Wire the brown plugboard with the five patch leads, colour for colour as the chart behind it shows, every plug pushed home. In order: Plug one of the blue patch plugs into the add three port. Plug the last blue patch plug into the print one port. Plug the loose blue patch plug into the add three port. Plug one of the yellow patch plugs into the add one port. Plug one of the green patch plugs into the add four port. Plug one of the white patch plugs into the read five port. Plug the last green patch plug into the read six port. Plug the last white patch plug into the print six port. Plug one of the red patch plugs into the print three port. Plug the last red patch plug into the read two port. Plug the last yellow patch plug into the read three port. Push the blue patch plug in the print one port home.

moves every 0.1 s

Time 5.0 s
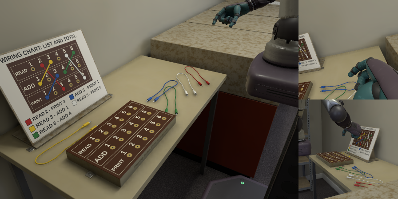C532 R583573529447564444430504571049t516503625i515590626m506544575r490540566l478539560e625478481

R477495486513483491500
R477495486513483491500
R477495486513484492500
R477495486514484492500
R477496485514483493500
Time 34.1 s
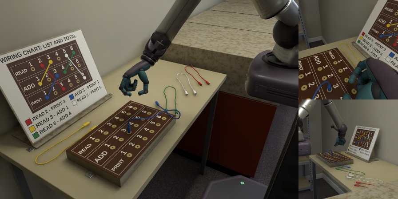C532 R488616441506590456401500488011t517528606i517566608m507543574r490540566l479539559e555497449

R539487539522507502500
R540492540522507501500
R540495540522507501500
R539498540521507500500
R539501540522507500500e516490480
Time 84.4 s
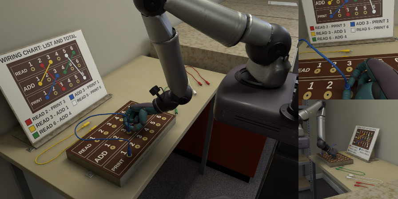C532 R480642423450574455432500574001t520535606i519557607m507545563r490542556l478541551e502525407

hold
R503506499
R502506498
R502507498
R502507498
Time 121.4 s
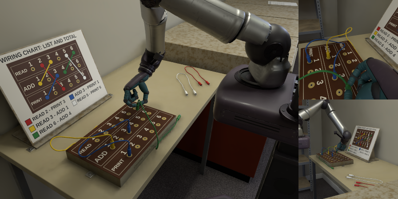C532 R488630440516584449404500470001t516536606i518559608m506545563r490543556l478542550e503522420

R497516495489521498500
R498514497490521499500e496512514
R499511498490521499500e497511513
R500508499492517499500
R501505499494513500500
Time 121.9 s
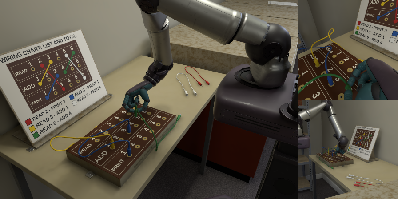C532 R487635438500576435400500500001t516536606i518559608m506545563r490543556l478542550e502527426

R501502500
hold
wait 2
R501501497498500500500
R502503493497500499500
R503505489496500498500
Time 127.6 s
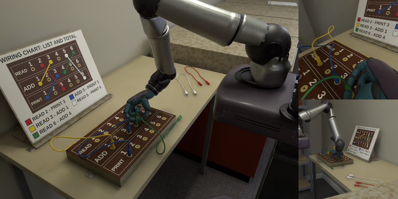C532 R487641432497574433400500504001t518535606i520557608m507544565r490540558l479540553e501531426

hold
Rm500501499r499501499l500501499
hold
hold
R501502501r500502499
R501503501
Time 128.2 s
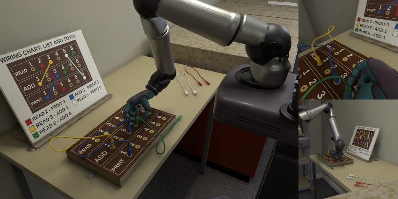C532 R487641432497574433400500504001t518535606i520557608m507545563r490543556l478541551e501531426

R501504501
R501504501
R501505501
R502505500
R502505500
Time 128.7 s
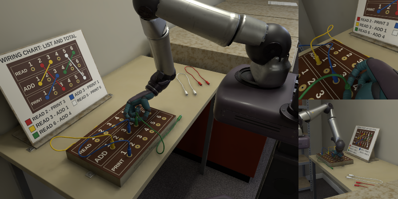C532 R487642433497574433400500504001t519535606i520557608m507545563r490543556l478541551e501532427

R502505500
R502505500
R502505499
R502506499
hold
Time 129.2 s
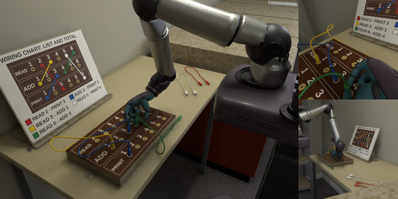C532 R487643433497574433400499504001t519535606i520557607m507545563r490543556l478541551e500532427

R502506500
R502506500
hold
hold
R502499499e499501496
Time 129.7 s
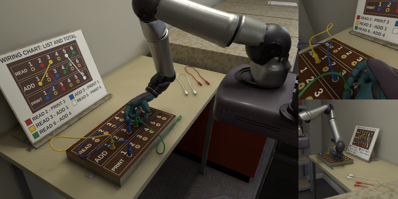C532 R487644433497574433400500504001t519535606i520557607m507545563r490543556l478541551e500533427

R502495499
R501494499
hold
hold
hold
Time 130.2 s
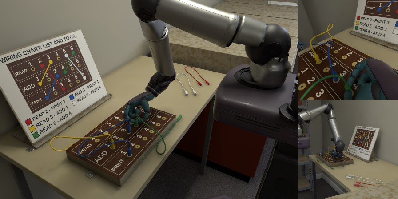C532 R487643433497574433400500504001t516535606i520557608m507545563r490543556l478541551e500533426

hold
R501501500
R502504500
hold
R502504500
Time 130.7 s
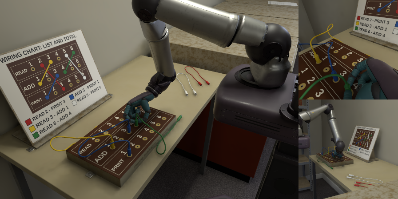C532 R487644433497574433400499504001t517535606i520557608m507545563r490543556l478541551e500533427

hold
hold
hold
hold
R502504500t502512494i501487493
Rt501505498i500495498
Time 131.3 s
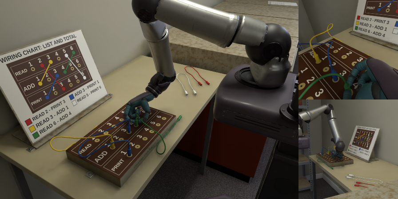C532 R487644433497574433400499504001t519535606i521557608m507545563r490543556l478541551e500534427

R502505499t500499500i500501500
R502503499t499497500i499503500
R502499500t499496500i500504500
R502493501
R502487503t500499500
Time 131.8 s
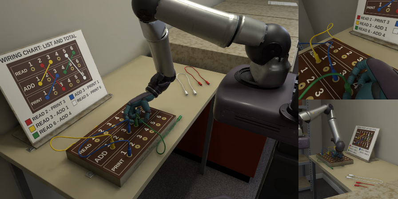C532 R487643433497574433400500504007t518531606i520561608m507545563r490543556l478541551e500533427

R502482506i499502500m500499504r500499502l501498502
R502478509t500500501i498502500m500500506r500498506l501498505
R502475511500501500500m500500506r500499504l500498505
R503474513502504500500m500500506r500497504e507479494
R503473513504509500500m500499505r500498504l500500502
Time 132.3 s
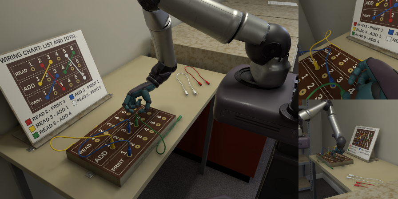C532 R487634437495575434400500507008t518531607i518563608m507544571r490540562l478539556e503525426

R503472510507514499500l501500502
R503471507509518498500
R503470503511520497500r500500502l500500502
R503469502511521497500r500501502
R506470503511522497500
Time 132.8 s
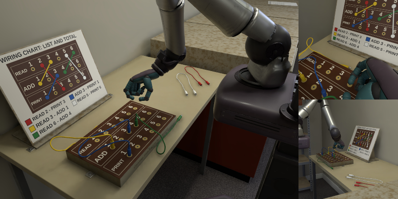C532 R488621440482584449406500534007t518531607i518563608m507543574r490540566l478539559e511509415

R509472506510522496500e533461462
R513477510510522495500e532467465
R515481514510521494500e531473468
R518486517509521494500e528478473
R519489519509521493500e526483474
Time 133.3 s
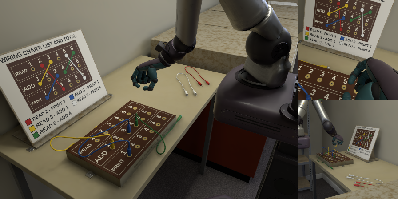C532 R493613446475592469422500563007t518531607i518563608m507543574r490540566l478539559e524494400

R520493520508522492500
R519495521508521492500
R520497521508521491500
R519498521507521491500
R519498521507522490500
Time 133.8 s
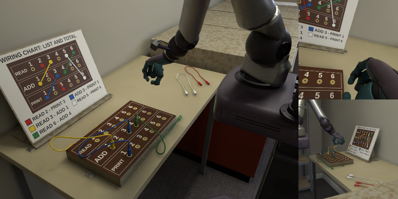C532 R501611455481597487446501584007t518531607i518563608m507543574r490540566l478539559e533490391

R519499522506522490500
R518500522505521490500
R518501522504521490500
R518501522504521489500
R518501522503521489500
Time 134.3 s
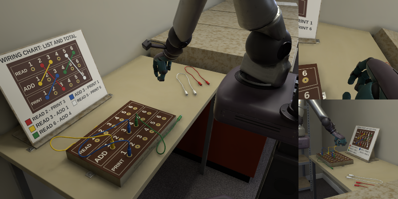C532 R510612465494600498476500597007t518531607i518563608m507543574r490540566l478539559e534490388

R518501522503521488500
R518502523502522489500
R518502523501522488500
R518503523500522489500e488502527
R518502523499521489500e487503530
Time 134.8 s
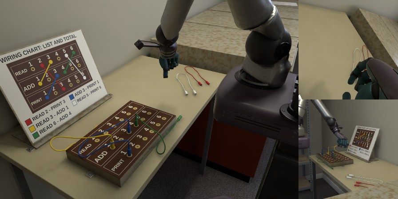C532 R517613474509600499506500600007t518531607i518563608m507543574r490540566l478539559e530491395

R519503524498521489500e485506531
R519503524497521489500
R519504524497521489500
R518505524496521489500
R519506524496521489500
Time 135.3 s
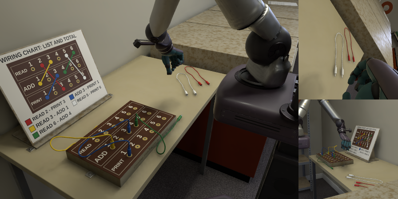C532 R526614485525596489540500592007t518531607i518563608m507543574r490540566l478539559e523495409

R519508524495521490500
R519510523494521491500
R518512523493521491500
R518513523493521491500
R517515522492521492500
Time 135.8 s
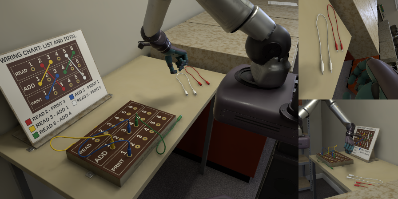C532 R534619494532590470567500574007t518531607i518563608m507543574r490540566l478539559e515505426

R517516521492522492500
R517519520491522493500
R516520519491521493500
R515522518491521494500
R514523517490521495500
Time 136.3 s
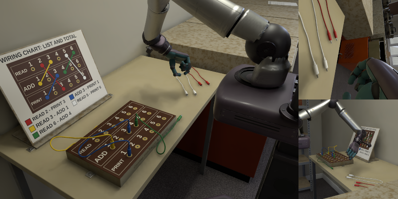C532 R540627502529581449588500548007t518531607i518563608m507543574r490540566l478539559e512521447

R514524516490521496500
R514526514490521497500
R513527512490521497500
R512527511489521497500
R510527510491518498500
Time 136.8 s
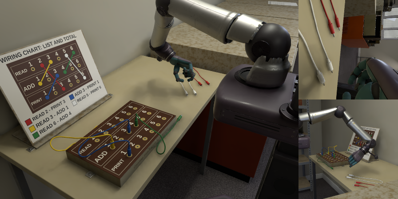C532 R545638507513570430598500518007t518531607i518563608m507543574r490540566l478539559e518540468

R508527508493513499500
R506523505497507500500
R505519503
R503513502
R502509501
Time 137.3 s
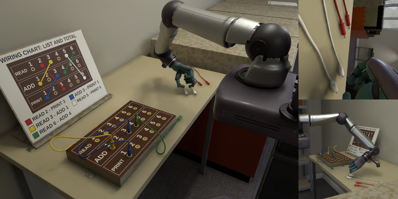C532 R547647509507567426600500509007t518531607i518563608m507543574r490540566l478539559e524552477

hold
R501501500
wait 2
R500504500
R499510499
R499516499499499500500
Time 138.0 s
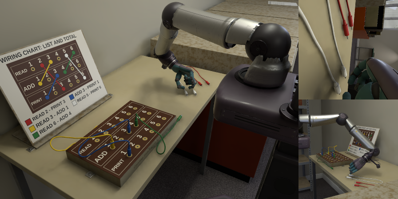C532 R547649510507567426600500510007t518531607i518563608m507543574r490540566l478539559e524554477

R500518499
R500516499
R501511499
hold
R501502499
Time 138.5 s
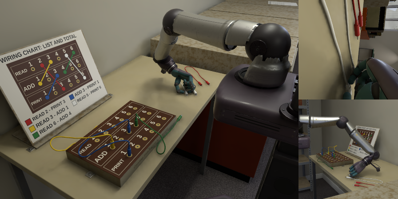C532 R546655510508566426599500510007t517531606i518563608m507543574r490540566l478539559e525559478

hold
hold
R501504499t500505500i500495500
R501506499
R501507499t501504500
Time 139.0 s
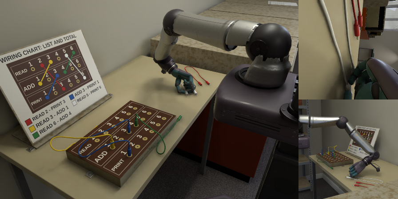C532 R547655510508567426599499510002t517535606i518561607m507543574r490540566l478539559e525560478

Ri501495500
hold
Rt501497500
hold
hold
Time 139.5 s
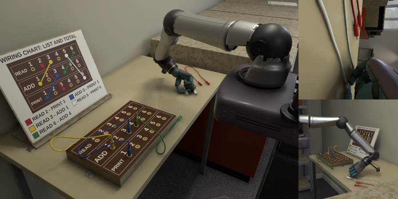C532 R547655510508567426599499510003t517534606i518560607m507543574r490540566l478539559e525560478

R498504499i501495501
R498502499t501502499i501497499
R498498499t502509497i502491496m500500498r500500497l501500498
R499493499t502515493i503486492m500500497
R500484498t501514493i502487493m500500497r500500497l501501497
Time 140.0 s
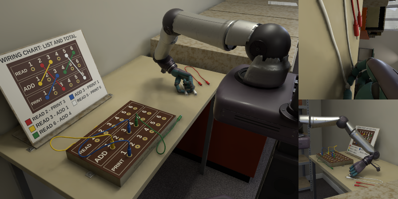C532 R546654510508566426599500510000t518536605i521558607m507543571r490540564l479539557e525559478

R500475498t501511495i501490494m500500497r500500497
R498468496503497501500t501505498i497494497m500500497r500500497l501501498
R496464495507493501500i496494496m500500497r500500497l500500498
R493461492511489502500m500500497r500500497l500500498
R491460490513486503500m500500497l500500498
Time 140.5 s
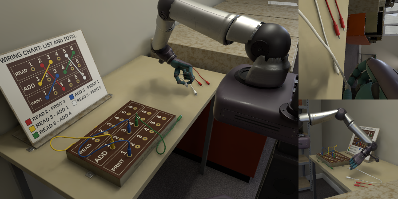C532 R545640508513573433598500519000t518536606i519558607m507543566r490540559l479540554e520544471

R490460489515484504500t501507496m500500497r500501497l500501498
R489461487515483504500t501506497i501494497l500501498
R486464485515484505500t501508496i501493496m500501498
R482468481515484506500t501506497i501494497r499501499l500501499
R479473478515484507500m500501499
